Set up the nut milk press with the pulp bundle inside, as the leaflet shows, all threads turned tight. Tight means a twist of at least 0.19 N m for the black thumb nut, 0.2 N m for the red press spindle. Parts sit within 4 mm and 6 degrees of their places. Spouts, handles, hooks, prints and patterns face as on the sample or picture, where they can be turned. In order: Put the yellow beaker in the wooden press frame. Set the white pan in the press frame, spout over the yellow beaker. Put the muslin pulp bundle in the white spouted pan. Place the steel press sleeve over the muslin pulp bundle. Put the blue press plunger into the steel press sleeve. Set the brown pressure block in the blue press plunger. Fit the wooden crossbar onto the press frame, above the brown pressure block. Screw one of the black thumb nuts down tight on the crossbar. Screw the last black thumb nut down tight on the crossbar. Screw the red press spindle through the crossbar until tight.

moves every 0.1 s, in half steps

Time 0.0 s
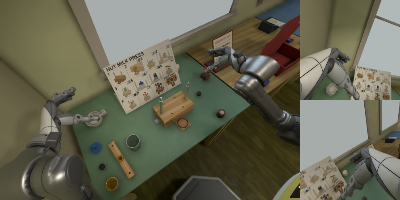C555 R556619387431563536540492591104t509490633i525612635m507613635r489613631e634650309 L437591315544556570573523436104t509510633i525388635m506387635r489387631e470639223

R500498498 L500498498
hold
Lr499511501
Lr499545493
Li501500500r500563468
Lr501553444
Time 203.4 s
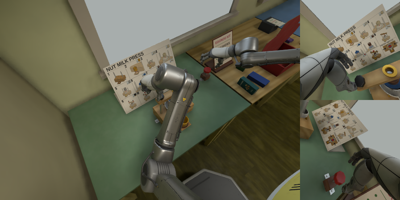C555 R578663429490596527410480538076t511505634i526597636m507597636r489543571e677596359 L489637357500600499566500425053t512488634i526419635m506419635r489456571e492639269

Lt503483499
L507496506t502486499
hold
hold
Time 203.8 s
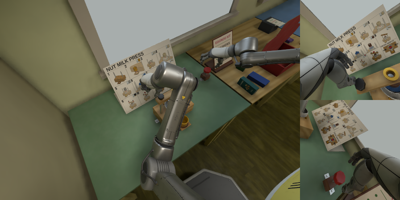C555 R578664429490596526410480538076t511505634i526597636m507597636r489543571e677596359 L490637359500600500566500425036t515471633i526419635m506419635r489456571e492638270

L504498499t500501500
L504498501t499504501
L505500505t499506501
L506500509t499507501
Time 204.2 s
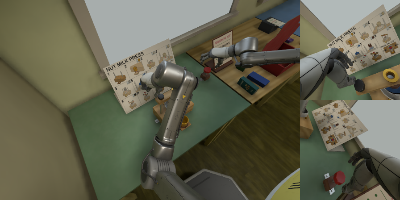C555 R578664429490596526410480538076t511505634i526597636m507597636r489543571e677596359 L490637360500600500566500425036t515472633i526419635m506419635r489456571e493638270

L510500510t499508501
L511498506t498509501
L513500505t498510501
L514500503t498511501
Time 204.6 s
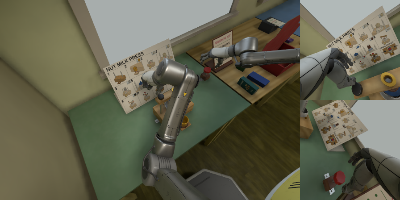C555 R578664429490596526410480538076t511505634i526597636m507597636r489543571e677596359 L491637362500600500567500425038t515473633i526419635m506419635r489456571e493637272

L514500501t498512501e501496506
L517500497t498513501e497496505
L517502495t498515501e495496503
L515502495t497516501e498498502
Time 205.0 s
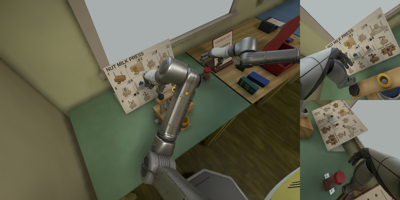C555 R578664429490596526410480538076t511505634i526597636m507597636r489543571e677596359 L493637363500600500567500425037t515472633i526419635m506419635r489456571e493636273

L516502491t497518501e502500500
L517502487t497520501e504504499
L515502485t496522501
L516500483t496525501
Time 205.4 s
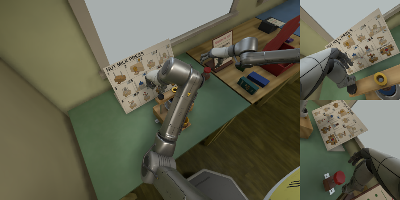C555 R578664429490596526410480538076t511505634i526597636m507597636r489543571e677596359 L495637362500600500567500425034t515469633i526419635m506419635r489456571e493636273

L514500481500498500500t495528501
L513500478t495531501
L509502475t494533501
L506500473t494537501
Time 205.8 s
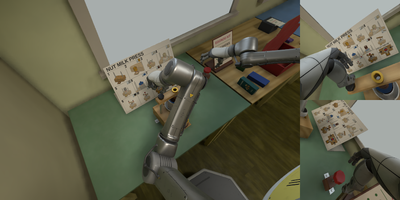C555 R579664430490596526410480538076t511505634i526597636m507597636r489543571e677596359 L497637361500600500567500426030t516465631i526419635m506419635r489456571e494637273

L497496495500500500500t493541501
Lt493545500
Lt493543499
Lt494537498
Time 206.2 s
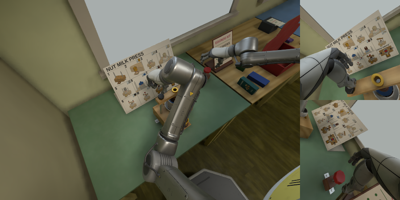C555 R579664430490596526410480538076t511505634i526597636m507597636r489543571e677596359 L497636363500600501568501426042t514477634i526419635m506419635r489456571e494637274

Lt495532498
Lt496527497
Lt496523497
Lt497521498
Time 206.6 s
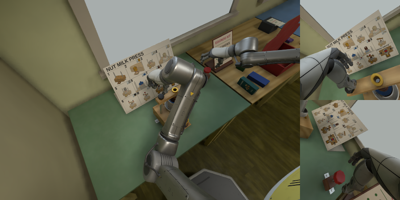C555 R579664429490596526410480538076t511505634i526597636m507597636r489543571e677596359 L497636363500600501568501427045t514480634i526419635m506419635r489456571e495637274

Lt497518498
L497502485t498515498
L499504494t498514499e491494502
L504506501t498513499e487490505
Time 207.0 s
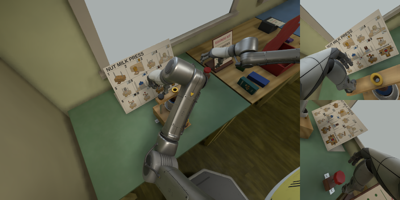C555 R578664429490596526410480538076t511505634i526597636m507597636r489543571e677596359 L497637363500600501568501427047t513482632i526419635m506419635r489456571e494637274

L503506503t499509500
Lt499505500
Lt500501500
Lt500499500
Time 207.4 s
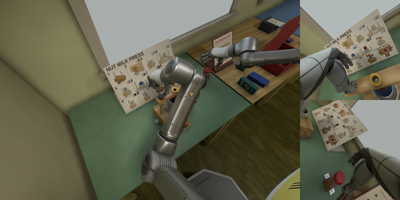C555 R578664429490596526410480538076t511505634i526597636m507597636r489543571e677596359 L498637363500600500568500426053t513488632i526419635m506419635r489456571e493636274

Lt501496501
Lt501493502
Lt501494502
L500498498
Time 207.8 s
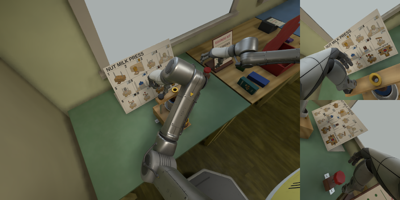C555 R578664429490596526410480538076t511505634i526597636m507597636r489543571e677596359 L498637363500600500567500426046t513481634i526419635m506419635r489456571e493636274

Lt500498500
Lt500499500
hold
hold
L502498500
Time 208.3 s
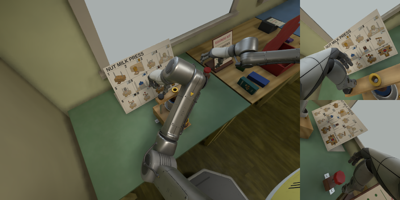C555 R578664429490596526410480538076t511505634i526597636m507597636r489543571e677596359 L498637364500600500567500426045t514480634i526419635m506419635r489456571e493636274

L507496504
L513496495
L518496475e495504493
L515498460e486506481
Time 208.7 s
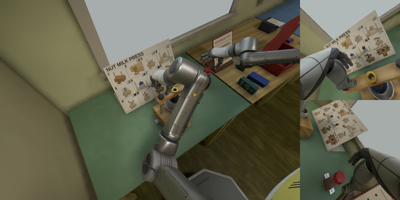C555 R579664429490596526410480538076t511505634i526597636m507597636r489543571e677596359 L501637362500600501567501426045t514480634i526419635m506419635r489456571e494636274

L504498454
L491498455
L480500459
L481498474
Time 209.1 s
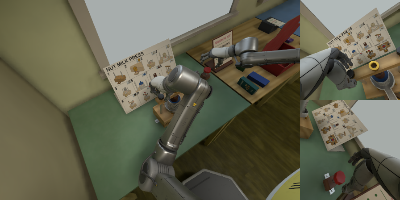C555 R579664429490596526410480538076t511505634i526597636m507597636r489543571e677596359 L499637353500600501567501426045t514480634i526419635m506419635r489456571e491638268

L490498488
hold
hold
hold
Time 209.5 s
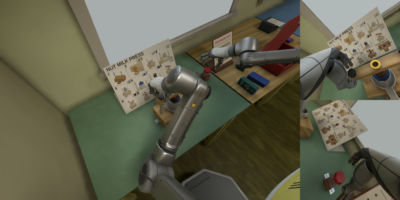C555 R579664429490596526410480538076t511505634i526597636m507597636r489543571e677596359 L499637353500600500567500426045t514480634i526419635m506419635r489456571e491639267

L499500496500502500500t501497500i500504500m500504500
Lt501495500i500505500m500505500
Li500505500m501505500
Lt501496500i500505500m501505500
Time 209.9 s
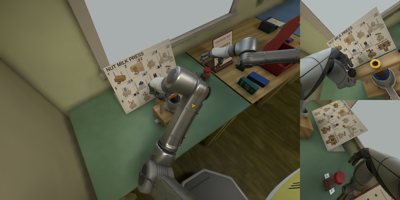C555 R578664429490596526410480538076t511505634i526597636m507597636r489543571e677596359 L499637352500600500567500425035t514475634i526424635m507424635r489456571e490639267

Lt501497500i500505500m500505500
Lt501497500i500505500m500505500
Lt501497500i500505500m500505500
Lt501496500i500505500m500505500
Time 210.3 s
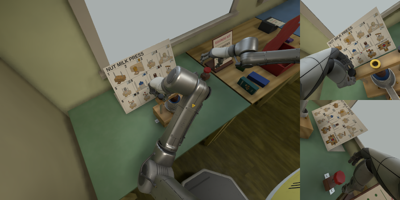C555 R579664429490596526410480538076t511505634i526597636m507597636r489543571e677596359 L499637353500600500567500426026t515472634i526430636m507430635r489456571e490639267

Lt500499500i500505500m500505500
Li499501500m500501500
Lt501484495i498508497m499507496r500500499
L499500496500502500500t503467488i497515494m499514493r500500497
L499500496500516500500t505458481i497521491m499519490
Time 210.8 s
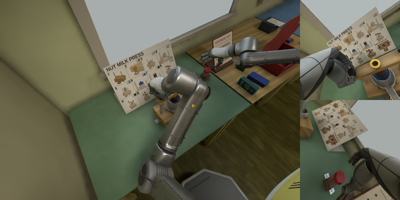C555 R579664429490596526410480538076t511505634i526597636m507597636r489543571e677596359 L499637353500600500565500424021t515470633i526432635m506432635r489456569e490639267

L498498498500530500500t505460482r500500497
L498498498500538498500t505460482i497521492m499519491r500500497
L498498498500540498500t504460482r500500497
L498498498500542500500t504460482r500500497
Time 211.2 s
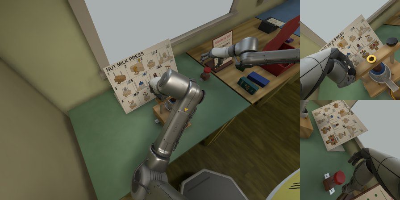C555 R578664429490596526410480538076t511505634i526597636m507597636r489543571e677596359 L499637352500600500543500410020t515469633i527432635m506434634r489456565e485638263

L498498498500542500500t504460482r500499497
L498498498500542498500t504460482r500499497e461486480
L498498498500540498500t504460482r500499497
L498498498502542500500t504460482r500499498
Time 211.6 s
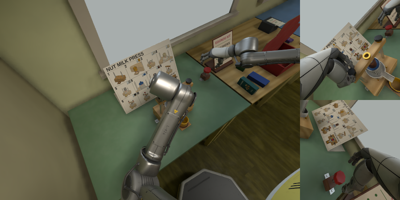C555 R578664429490596526410480538076t511505634i526597636m507597636r489543571e677596359 L499637353500600500516500401020t515469633i527432635m505434634r489455561e478635259

L498498498502542500500t504460482i495522491
L499498496500542498500t504460482m500517492r500498499
L498498498500544498500t504460482
L497498497500544500500t503461483
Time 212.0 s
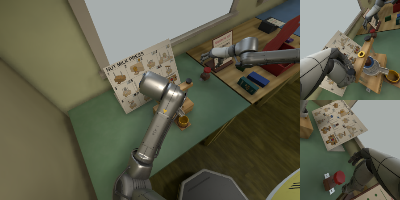C555 R579664429490596526410480538076t511505634i526597636m507597636r489543571e677596359 L499637352500600500487500401020t515469633i523431635m504434634r489453560e472632256

L497498497500544500500t503461483i499524491
L498498498500544500500t503461482
L498498498500544498500t503462482
L496498499500544498500t502462482m502518491
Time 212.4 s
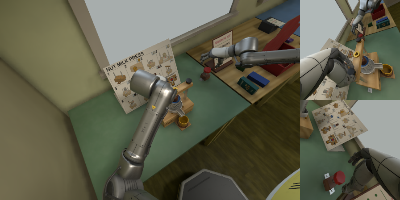C555 R578664429490596526410480538076t511505634i526597636m507597636r489543571e677596359 L499637352500600500460500408019t516468633i526431636m504434635r489453560e466627255

L498498500500542500500t502462482
L500498498500530500500t502463483
Lt502463483i495525490m500516492
Lt501463483
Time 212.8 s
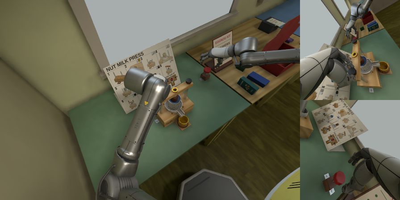C555 R578664429490596526410480538076t511505634i526597636m507597636r489543571e677596359 L498637353500600500448500415019t516468633i526430636m506435634r489453560e463624256

Lt501463483
Lt500471489i497520493m500512494
Lt500490497i499507498m500504498
Lt500501500i501500500m501500500
Li501500500m501499500
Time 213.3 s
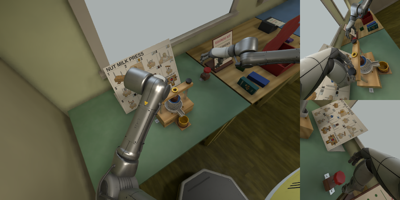C555 R578664429490596526410480538076t511505634i526597636m507597636r489543571e677596359 L498637353500600500447500415022t515469633i526428636m505434635r489453560e463624256

L503498497t500501500i500500499m501499500
Li499500500
Lt500502500i499498500m501496500
Lt499506500i500494500m501490500r500501503
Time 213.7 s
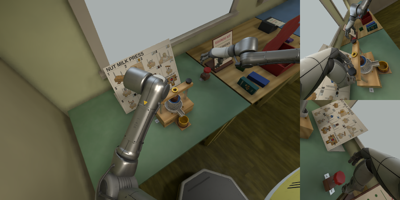C555 R578664429490596526410480538076t511505634i526597636m507597636r489543571e677596359 L498637353500600500446500416025t515471633i525426636m506432634r489453560e463624256

Lt498509500i500491499m501484500r500503506
Li500492499m501485500r500503507
Lt499504501i500497500m501494501r500502507
R498500498498500500500t500499500i500499500m500498500 L498494500m500500501
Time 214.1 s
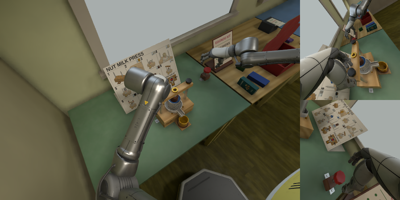C555 R579664429490596526410480538076t511505634i526597636m507597636r489543571e677596359 L499637352500600500446500416046t514479634i526418636m507417635r489457569e463624256

R498506500489500496500t500502500i500496500m500495500 L498476498i500501500r500500503
R498512502477500491500 L497458495500498500500
R497516503472500488500i500496500m500495500 L486452481505486503500m500501500r500500501
R499518504472500488500t500502500i500496500m500495500 L471460461509472504500
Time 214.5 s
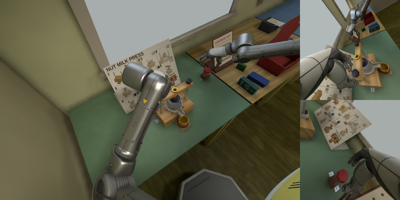C555 R578668430496599511409492540069t511506634i526592636m507591636r489543571e671588365 L497629351499600502452502413044t514479634i526419635m507419636r489456571e461621256

R498518500477500491500t500502500i500496500m500495500 L461474445511464504500
R499520496483500492500t500503500i500495500m500494500 L458488440511462504500
R499526496i500495500m500494500 L456500438511462504500e509532428
R498526498496500499500t501503500i500495500m500494500 L456504439513464505500
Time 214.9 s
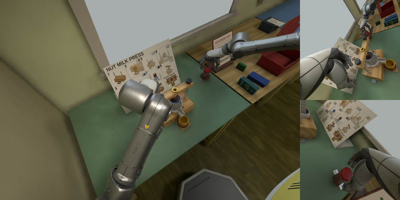C555 R578673429500600500409500541060t512509634i526586636m507584636r489543571e664585369 L487627339495599510477509403044t514479634i526419635m507419636r489457571e460626242

R500520498i500495500m500494500 L456508439513464505500
R500508498t501503500i500495500m500494500 L456510439514462503500
Rt501504500i500494500m500494500 L456512439514462503500
R501498496t501504500i500494500m500494500 L456516439514462503500
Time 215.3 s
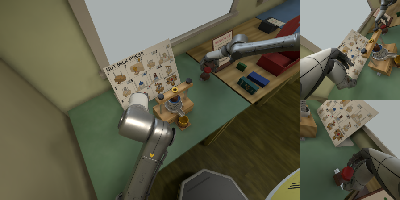C555 R578675429500600500409500541049t512513634i526579636m507577636r489543571e663586369 L478629327489598519503519402044t514479634i526419635m507419636r489457571e465633224

Rt501505500i500494500m500499500 L457522442514464501500
Rt501505500i500494500 L460526447515464499500
Rt501506500i500494500m500501499 L470534457512470501500
Rt500502500i500499500 L480536469510478502500
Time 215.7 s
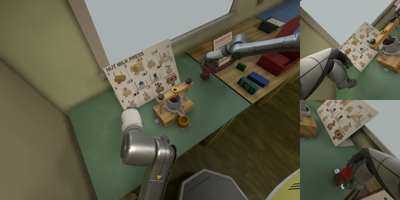C555 R578675429500600500409500541042t513517634i526575636m507577635r489543571e663587369 L470635317484596525526528408044t514479634i526419635m507419636r489457571e477640209

Rt501510498i499494498m500494498r500500499 L489526485506488501500
Rt501520496i498489497m500489497r500500497 L495512495
Rt502527494i498485496m500486496 L500504498
Rt501522496i498487497m500489497r500500497
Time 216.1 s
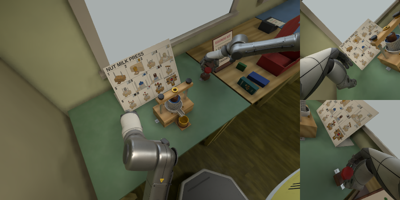C555 R578675429500600500409500541039t513519634i526574636m507574635r489543569e663587369 L469638316483595526529530409044t514479634i526419635m507419636r489457571e481642205

Rt501518497i498490498m500492498r500500497
Rt501518497r500500497
Rt501518497r500500497
Rt501518497i499490497r500501497
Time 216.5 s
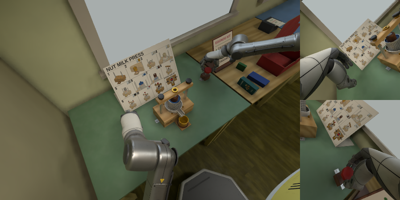C555 R578675429500600500409500541040t513519634i526574636m507574635r489543565e663587369 L469638316483595526529530409044t514479634i526419635m507419636r489457571e481642205

Rt501518497r500501497
R503500497t501518497r500501497
Rt501518497r500501498
Rt501519496i498489497m500491497
Rt501522496i498488497m500490497r500502499
